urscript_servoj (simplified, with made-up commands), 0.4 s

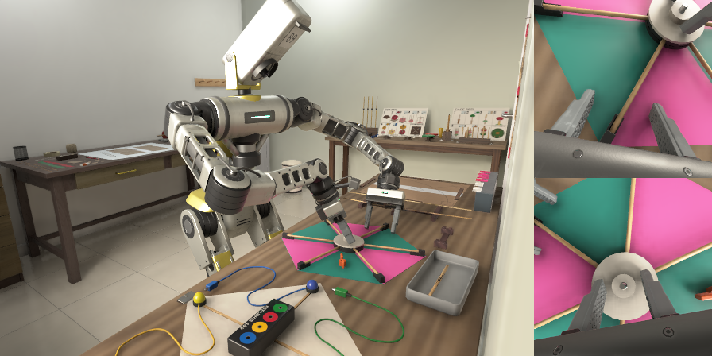R joints 64 12 -93 108 -140 73 55, 370 90 35, 34 33 -88, 70 -71 0, 44. L joints 17 70 -40 110 -87 51 -53, 378 242 16, 18 -57 -80, -95 -30 0, 69. Torso joints 348. Base. Camera 877 -643 419, -74 63 -24, 66 75 -3
right: servoj([1.1142, 0.2150, -1.6296, 1.8773, -2.4414, 1.2685, 0.9632])
right: rq_move(154)
left: servoj([0.2944, 1.2184, -0.7024, 1.9155, -1.5139, 0.8904, -0.9322])
left: rq_move(96)
set_torso([0.348])
set_base([0.000, 0.000, 0.0000])

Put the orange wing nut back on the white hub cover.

right: servoj([1.1604, 0.2196, -1.5867, 1.8916, -2.3466, 1.3180, 0.9340])
right: rq_move(135)
left: servoj([0.2908, 1.2007, -0.7187, 1.9021, -1.5460, 0.8857, -0.9277])
left: rq_move(97)
set_torso([0.347])
set_base([0.000, 0.000, -0.0001])
